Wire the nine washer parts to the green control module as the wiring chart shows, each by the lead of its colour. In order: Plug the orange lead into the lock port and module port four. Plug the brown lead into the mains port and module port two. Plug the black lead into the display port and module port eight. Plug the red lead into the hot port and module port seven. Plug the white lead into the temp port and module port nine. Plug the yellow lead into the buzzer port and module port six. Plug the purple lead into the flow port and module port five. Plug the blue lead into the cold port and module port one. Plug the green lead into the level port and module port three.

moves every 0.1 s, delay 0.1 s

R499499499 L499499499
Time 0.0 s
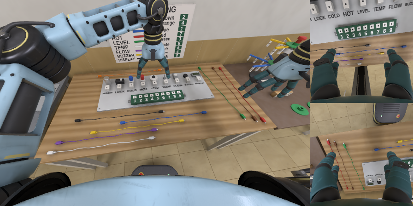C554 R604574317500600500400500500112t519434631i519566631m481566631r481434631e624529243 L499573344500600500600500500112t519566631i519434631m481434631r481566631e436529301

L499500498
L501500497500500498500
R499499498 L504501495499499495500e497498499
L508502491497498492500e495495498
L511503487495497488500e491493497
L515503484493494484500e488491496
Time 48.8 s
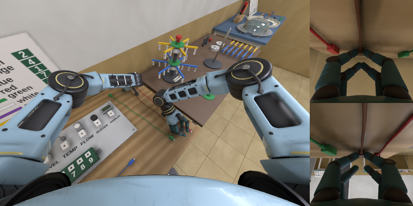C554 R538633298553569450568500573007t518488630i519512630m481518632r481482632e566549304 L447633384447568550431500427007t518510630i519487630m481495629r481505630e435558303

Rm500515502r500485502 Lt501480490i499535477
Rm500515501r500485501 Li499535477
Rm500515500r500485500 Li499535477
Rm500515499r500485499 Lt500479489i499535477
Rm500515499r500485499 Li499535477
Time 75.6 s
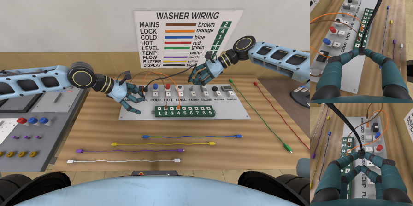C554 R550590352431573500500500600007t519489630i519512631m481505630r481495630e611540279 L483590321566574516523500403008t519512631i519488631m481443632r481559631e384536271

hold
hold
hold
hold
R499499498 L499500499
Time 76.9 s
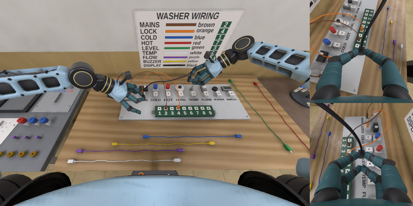C554 R550590351432573500500500600007t519489630i519512631m481505630r481495630e611540279 L483591321566574516523500403008t519512631i519488631m481443632r481559631e384536271

B502486500
B503476500
B504467500
B506458500
B507451499
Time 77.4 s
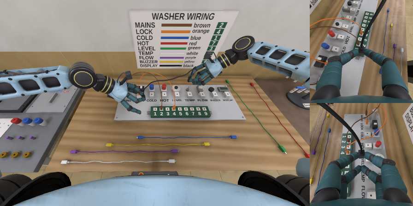C554 R551590352432573500500500600007t519489630i519512631m481505630r481495630e615540279 L483591321566573516523500403008t519512631i519488631m481443632r481559631e387536272

B507445499
B508441500
B509438500
R501499499 B508437499
B508437499
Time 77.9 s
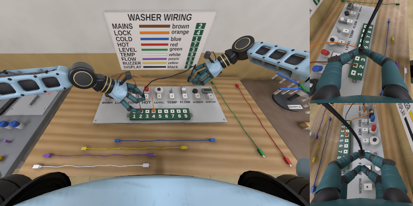C554 R550590352432573500500500600007t519489630i519512631m481505630r481495630e615540279 L483591321566573516523500403008t519512631i519488631m481443632r481559631e387536271

B508440500
B508443500
B507448500
B506455500
B505463499
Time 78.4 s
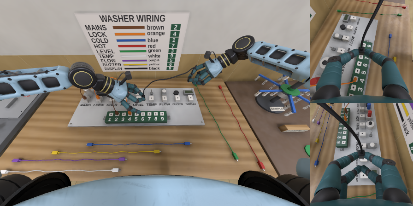C554 R550590351432573500500500600007t519489630i519512631m481505630r481495630e613539279 L482591321566574516523500403008t519512631i519488631m481443632r481559631e385536271

B504472499
B503481500
B501491500
hold
hold
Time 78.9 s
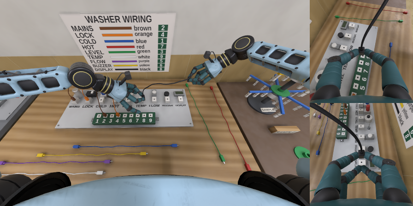C554 R549590351432573500500500600007t519489630i519512631m481505630r481495630e610539279 L482591321566574516523500403008t519512631i519488631m481443632r481559631e382536270

hold
hold
hold
hold
hold
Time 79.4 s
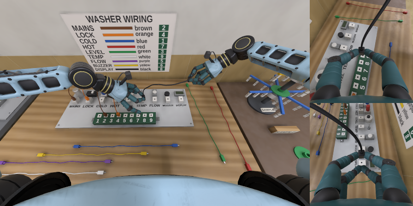C554 R550590352432573500500500600007t519489630i519512631m481505630r481495630e611540279 L483591321566574516523500403008t519512631i519488631m481443632r481559631e383536271

Rt500521489i500464475
hold
hold
hold
R498512499 L497511498500499499500
R495525499 L495524498
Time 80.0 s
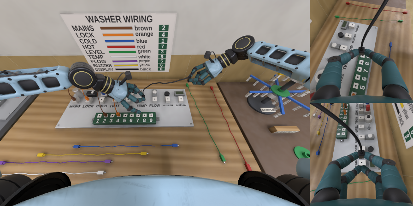C554 R550590352432573500500500600007t519488630i519512630m481505630r481495630e611540279 L483591321566573516523500403008t519512631i519488631m481443632r481559631e383536271

R494542499501499501500 L494540497500499498500
R495551499 L494549498501499498500
R497549499 L496547498501499499500
R498539499 L498537498
R499523498 L499522498
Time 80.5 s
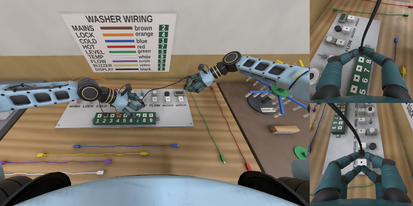C554 R548609352431572499499500600007t519488630i519512630m481505630r481495630e610548282 L481608321567572517525500403008t519512631i519488631m481443632r481559631e383543272

R500510498
hold
hold
hold
L500500499
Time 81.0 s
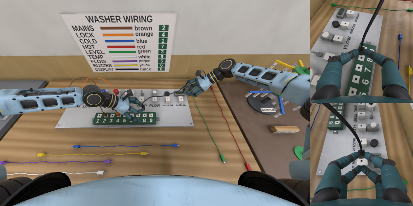C554 R548613352431572500499499600007t519488630i519512630m481505630r481495630e610549282 L481612321567572518525500403008t519512631i519488631m481443632r481559631e384544273

hold
hold
hold
hold
hold
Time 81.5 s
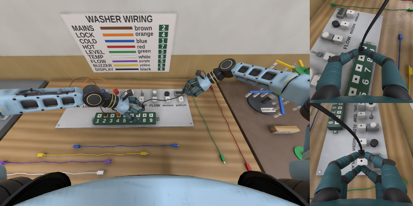C554 R548613352431572500499499600007t519488630i519512630m481505630r481495630e610549282 L481612321567572517525500403008t519512631i519488631m481443632r481559631e384544273

R500509499 L500508499
R500518499 L500518499
R500525499501500500500 L500525499e504514507
R499526499 L500526499e503515506
R500522499 L500522498e502513505
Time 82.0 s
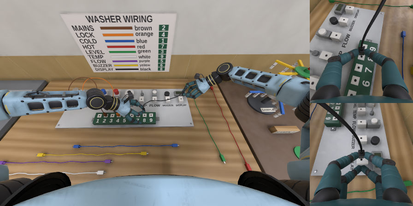C554 R548620352431572500499499600007t519488630i519512630m481505630r481495630e608553283 L481619321567572517525500403008t519512631i519488631m481443632r481559631e385547275

R500517499 L499517498501499500500
R500512499 L500513498
R500510499 L500510499
R499507499 L500507499
R499505499 L500505499
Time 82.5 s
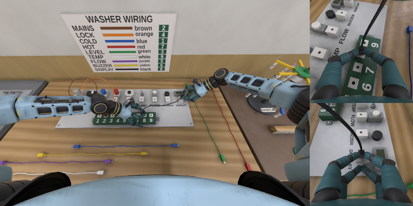C554 R548626352431572501499499600007t519488630i519512630m481505630r481495630e607556284 L481625321567572518525501403008t519512631i519488631m481443632r481559631e385550276

R499505498 L500506499
R499506499 L501507500
R499508499e498509501 L501508500
R499510499e498511500 L501509499
R500511499 L500510499
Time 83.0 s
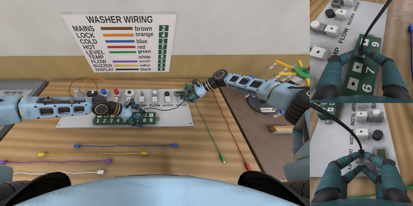C554 R548628353431572501499498600007t519488630i519512630m481505630r481495630e607558285 L481627322568571519526501403008t519512631i519489631m481443632r481559631e386551277

R500512499 L500511500
R499510499 L501509500
R499507498
R499504498t499523488i500466478 L500504499
R500502499 L500501499
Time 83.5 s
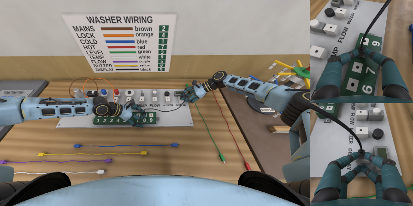C554 R548629353430572501500498600007t519489630i519512630m481505630r481495630e607559285 L481628322568571519526501403008t519512631i519489631m481443632r481559631e386552278

R500501499
hold
hold
hold
hold
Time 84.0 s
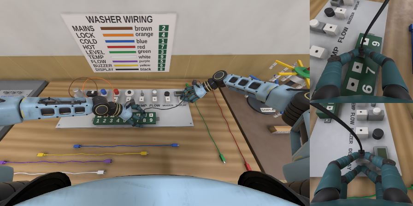C554 R548628352431572501499498600007t519488630i519512630m481505630r481495630e607559284 L481628321568571519526501403008t519512631i519489631m481443632r481559631e386551277

L500502499
hold
Rt500514494i500478489m500480488r500520488 L500501499t500489496i500518491m500497500r500509497
R500500499t500502499i500496498m500496498r500504498 L500499499t500498500i500503499m500499500r500502500
R500499499500500500500t500498500i500502500m500502500r500498500 L500498499500500500500t500502500i500498500m500499500
R499498499t500496500i500503500m500504500r500496500 L500497499t500504500i500497500m500497500r500500501
R500496499500500499500t500495500i500505500m500508500r500491500 L500495500t500511500i500489500m500496500r500504501
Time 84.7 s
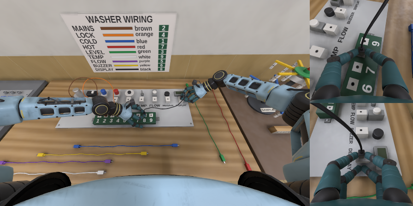C554 R548628352431572501500498600012t519486630i519514631m481507631r481492630e607558284 L481627321567571518526501403013t519515631i519486631m481441632r481562631e386551276

R500491499501500496500t500494500i500506500m500510500r500491500 L500491499500501503500t500536499i500462499m500495499
R501485499500500491500t500498501i500503501r500492501 L499485499499503509500t499535500i500464500m500496499
R503477498500500484500 L497478499498505517500t499524499m500497499
R506471499500500476500i500499500 L493471501496507525500i500489499e516467517
R509467499500500470500e491458508 L490468501495509531500e524461522
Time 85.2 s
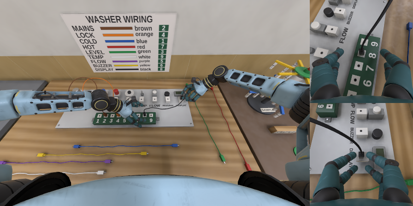C554 R549622352444583501499498600020t519482631i519519631m481517631r481483631e608551284 L480621321556582514520503402086t518551631i519450631m481435631r481566631e388545279

R511466500500500466500r500499500e484456511 L487466501495510534500m500499500e531458524
R514464500500500465500e479456512 L486464501494511535500r500498500
R517462500500501466500 L483461501495510534500m500502500r500495500
R522456499500501470500 L479456500495509530500m500505500r500493500
R524451497499500477500 L477452499496506523500m500507499r500492499
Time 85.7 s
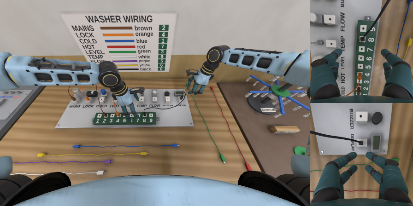C554 R557606352488599501499499600019t519482631i519518631m481517631r481482631e602533287 L472605321512599502505502400087t518552631i519449631m481437632r481562632e400528286

R521448493499500486500 L479448499498504514500m500509499r500491499
R515448488e503479488 L484448499m500509500r500492500e499480488
R509450485e505481486 L491450498r500495500e498482488
R504457485e504484488 L496458498
R501473489 L499473499m500502500
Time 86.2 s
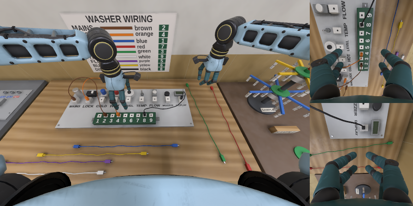C554 R563585348500600501499499600019t519482631i519518631m481517631r481482631e603524282 L465584322500600501501501400087t518552631i519449631m481447631r481552631e400519282

hold
hold
hold
hold
hold
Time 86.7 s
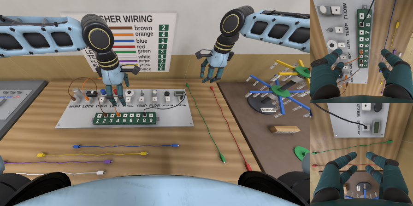C554 R563582346500600500499500600019t519482631i519518631m481517631r481482631e603523281 L465581322500600500501500400087t518552631i519449631m481448631r481552631e400518281

hold
B500499497
B498497487
B496493471
B494488455
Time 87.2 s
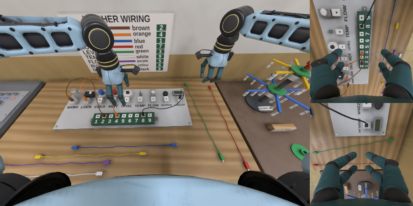C554 R564582346501600500499500600019t519482631i519518631m481517631r481482631e604523280 L466581322500600500501500400087t518552631i519449631m481448631r481552631e402518281

B493485443
B492484436
B492484435
B492485440
B493487449
